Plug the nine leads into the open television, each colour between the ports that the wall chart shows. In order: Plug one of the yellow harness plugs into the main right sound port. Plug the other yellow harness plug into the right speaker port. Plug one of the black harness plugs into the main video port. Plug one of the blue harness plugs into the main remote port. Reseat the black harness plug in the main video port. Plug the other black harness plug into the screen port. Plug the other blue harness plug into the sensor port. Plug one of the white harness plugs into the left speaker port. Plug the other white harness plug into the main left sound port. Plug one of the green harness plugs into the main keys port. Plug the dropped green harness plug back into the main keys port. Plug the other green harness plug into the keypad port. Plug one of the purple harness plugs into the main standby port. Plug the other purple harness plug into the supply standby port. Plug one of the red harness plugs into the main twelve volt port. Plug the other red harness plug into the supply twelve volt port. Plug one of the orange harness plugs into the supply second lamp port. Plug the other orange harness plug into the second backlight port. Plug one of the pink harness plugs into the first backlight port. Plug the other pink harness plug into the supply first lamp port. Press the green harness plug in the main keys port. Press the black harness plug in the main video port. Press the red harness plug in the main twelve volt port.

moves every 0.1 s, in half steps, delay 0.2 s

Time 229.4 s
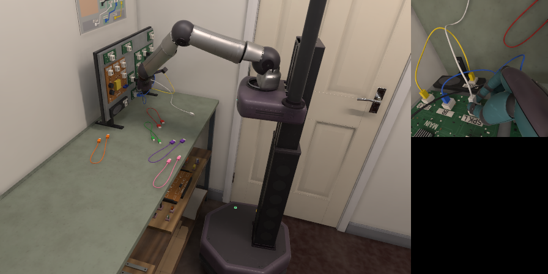C533 R426666649465505594513599500000t523537624i516557627m506545562r490543556l478542550e484578554

hold
R495496504
R502498501
R510498499
R518498497
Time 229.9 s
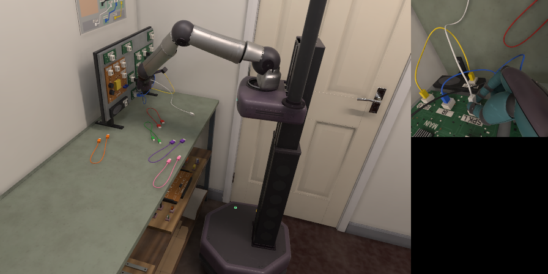C533 R426666649465505593513599500000t523537624i516557627m506545562r490543556l478542550e484578554

R529498493
R537498491t496524490i505473487
R531498491t495517494i504480492
R520498496t495513496i503483494
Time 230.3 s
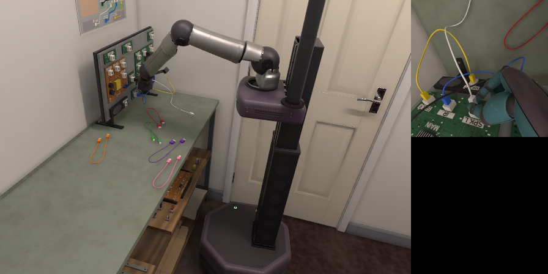C533 R429666648464505593513599500000t522536624i516557627m506545562r490543556l478542550e484577551

hold
hold
hold
hold
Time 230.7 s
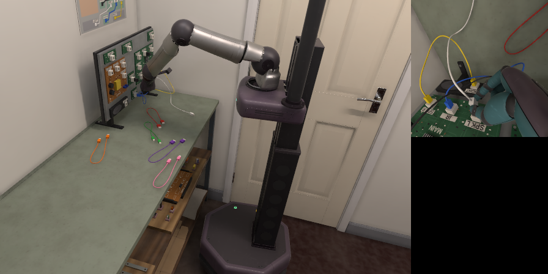C533 R431666647464505593513599500001t516535625i516557627m506545562r490543556l478542550e485576549

hold
R529500491498500501500
R555500481494500502500
R591494471485500505500
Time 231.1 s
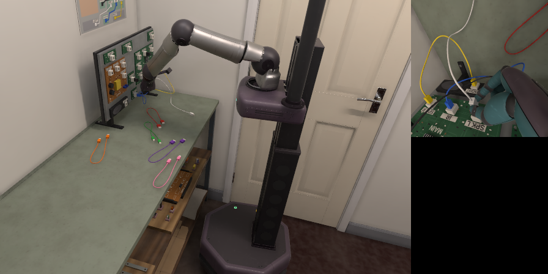C533 R431666647464505593513599500001t516535625i516557627m506545562r490543556l478542550e485576549

R616488463477502507500
R632482461471502509500
R639482456467504510500t501518494i503480492
R639484456466504512500t501521493i504477491
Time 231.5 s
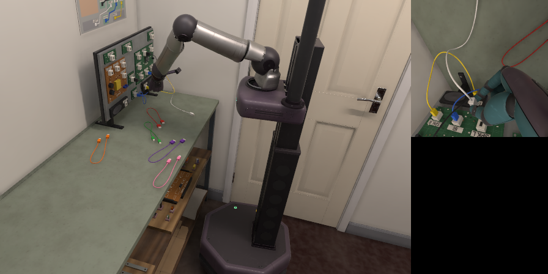C533 R447665642464513592510599490001t516535625i516557627m506545562r490543556l478542550e488567542

R639486456462504513500t502523491i505475489
R637488457458504514500t502526490i505473488
R634492458454504514500t502528488i506470486
R624498461452504514500t502529487i506469485
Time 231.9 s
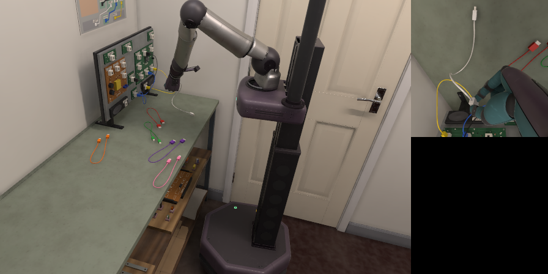C533 R469664634464529589502595470001t516535625i516557627m506545562r490543556l478542550e496553542

R612502462452504514500
R595508468453504516500e572432616
R579512472451504517500e565452614
R564518477451502517500
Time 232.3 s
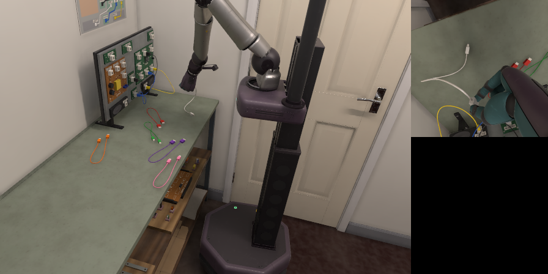C533 R488664628463548580494584447000t516536625i516557627m506545562r490543556l478542550e507538558

R549524481451502517500
R533532486451502517500
R519538492450504515500
R503544497450504515500
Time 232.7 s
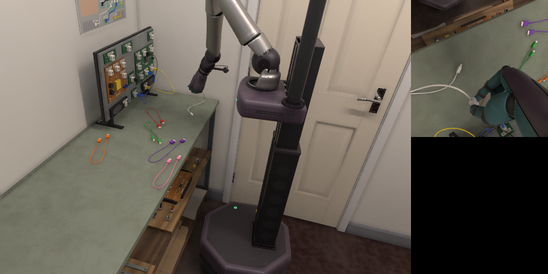C533 R496668623459563565485566427000t516536625i516557627m506545562r490543556l478542550e514535575

R490550501452504514500
R474556504453502516500
R461562508453502516500t502525490i505472487
R443570513451504517500t501518494i503480492
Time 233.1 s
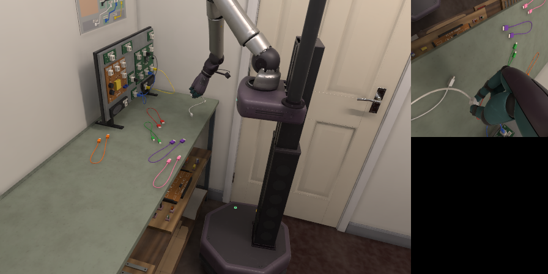C533 R495677622454575547479543412000t516536625i516557627m506545562r490543556l478542550e513543589

R430576517453504516500t501514496i503483494e477612584
R416582521453504516500e475628578
R410586521456502515500
R425580514464502513500t502519494i503481493
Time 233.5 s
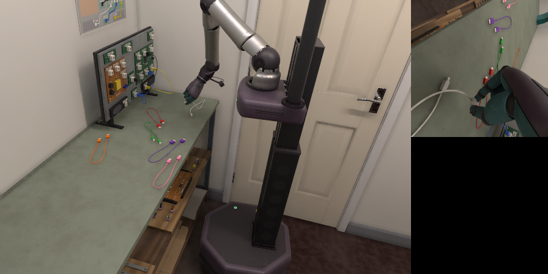C533 R484689624448581527475516405001t515534625i516557627m506545562r490543556l478542550e509560603

R448570509474502510500t502522492i502478491
R473554502t503524491i503475490
R489538499t502519493i500478491
R498524499499500502500t503506498i498492497
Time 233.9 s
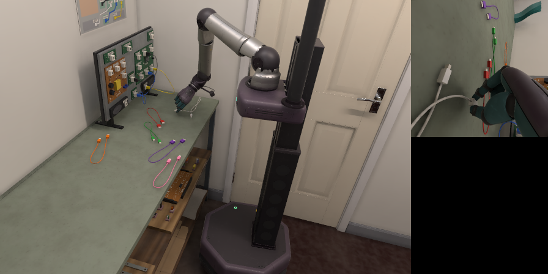C533 R474701626444581514473497404000t513536625i521556627m506545562r490543556l478542550e508578611

Rt503498500i502501500
Rt502497500i503504500
Rt501496500i501506500
Rt500488499i500515499m500499505r500498503l501498504
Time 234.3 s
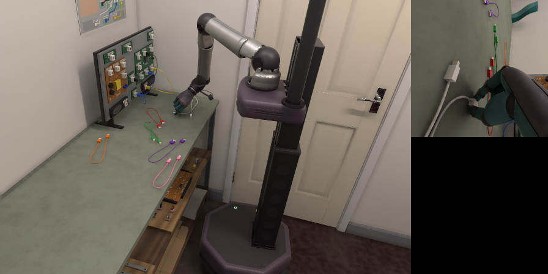C533 R473704626442581513473496404004t515532625i518558627m506545562r490543556l478542550e508580613

R503502497t500488499i498516498m500500507r500497504l500499503
R503490497t500489499i498516498m500501507r500498506l501498506
R503474497t501493499i498510498m500500506l500499503
R510452497502500508500t501498500i499499501m500499505r500500502l501498503
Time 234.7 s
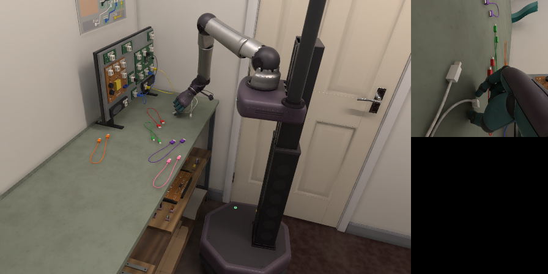C533 R473704626443581513473496404022t514521624i516573624m506544568r490540560l478540554e508580612

R517440495504500513500t500504500i499495501m500499504r500500502l501499503
R517450495504502513500t500506501i500493502r500500502
hold
R503490497501500504500i500498500m500500501r500500502l500500501
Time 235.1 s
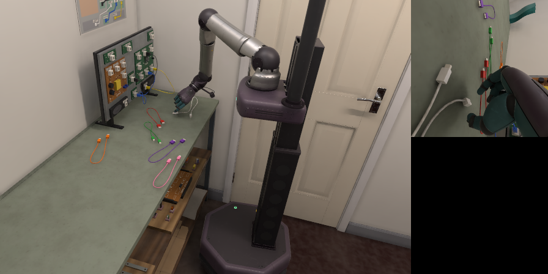C533 R475696626439578514473497404020t515522624i515571625m506544573r490540563l479539558e511573612

Rr500500502
R502498499
hold
hold
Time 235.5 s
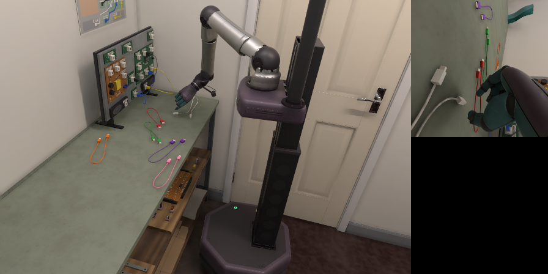C533 R475695625437577515473497404017t515524625i515569625m506544574r490540566l479538559e511573613

hold
hold
R501498498
hold
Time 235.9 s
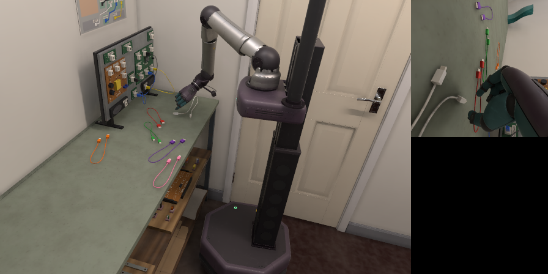C533 R475695625437577515473497404017t515524625i515569625m506544574r490541566l479539559e512572613

hold
hold
R518492497500494500500t500502500i500498500
R534484494498484501500t500507499i500495499m500500499l500501500e502496499
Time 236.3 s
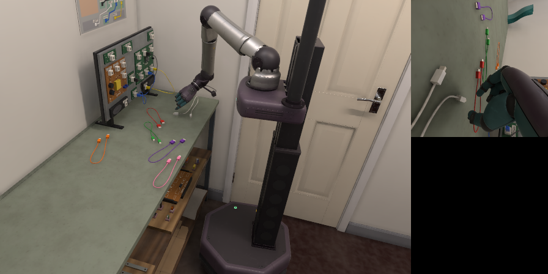C533 R475695625437577515473497404017t515524625i515569625m506544574r490541566l479539559e511572613

R552482491499472502500t500501500i499500500m499500500e502498501
R562482490499462502500i499500500
R566486489499456502500t500498500m500500501
R568488490496452501500
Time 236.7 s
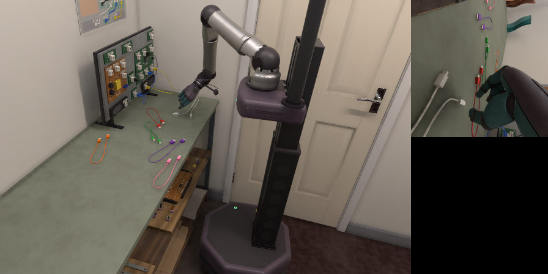C533 R481692624435576507485496401013t515527624i515567625m506544574r490541566l479539559e512572613

R567492488496450501500
R566492489496450501500
R564494489498452501500
R560494491499452502500
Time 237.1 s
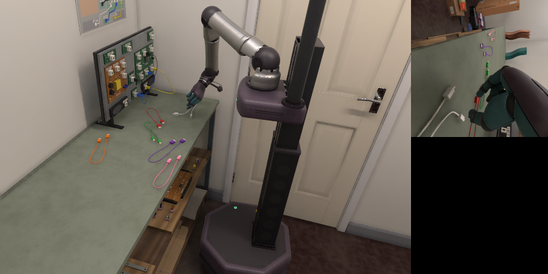C533 R492691621435575488512495401014t515527624i515568625m506543574r490541566l479539559e513574614

R560496491499452502500
R556496492497450503500
R556496492498452501500
R552498493498452501500
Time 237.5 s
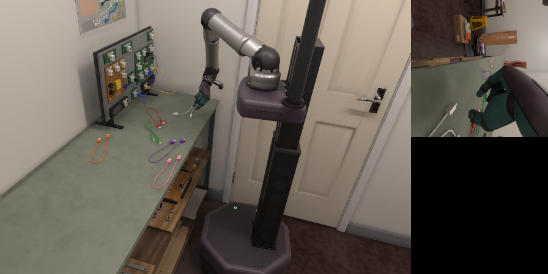C533 R502690619440574470538494408014t515527624i515568625m506543574r490541566l479539559e512576615

R550498491498452501500
R545500491498450501500
R541498492496450501500
R539500492499452502500
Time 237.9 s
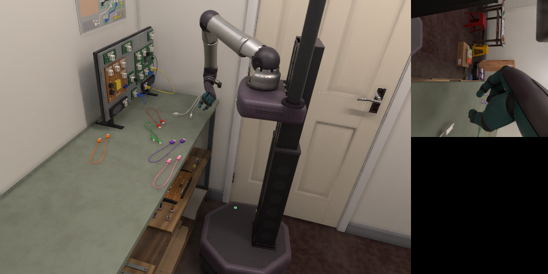C533 R510690618450573454562494422014t515527624i515568625m506543574r490541566l479539559e510578614

R536500495499452502500
R532502495499452502500
R524502497498452501500
R518502499498452501500
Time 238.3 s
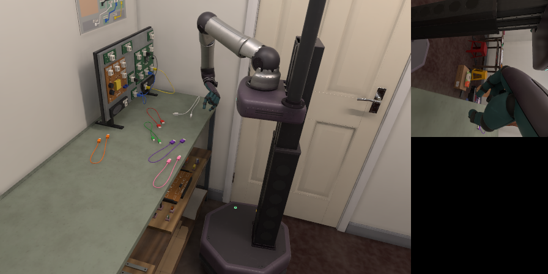C533 R517690616463572441581494441014t515527624i515568625m506543574r490541566l479539559e507580611

R511504501499450502500
R502504501499450502500
R490506503499450502500
R477506507498452501500
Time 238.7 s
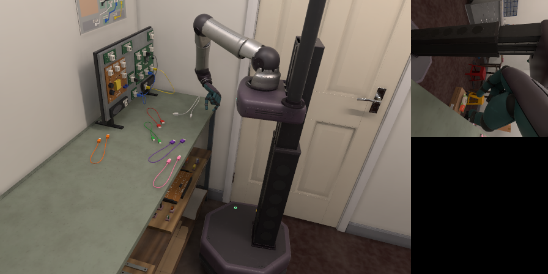C533 R519690616479571433594494465014t515527624i515568625m506543574r490541566l479539559e503581607

R456508513498452501500
R433510520498454501500
R404512527499462502500
R388514529499474502500
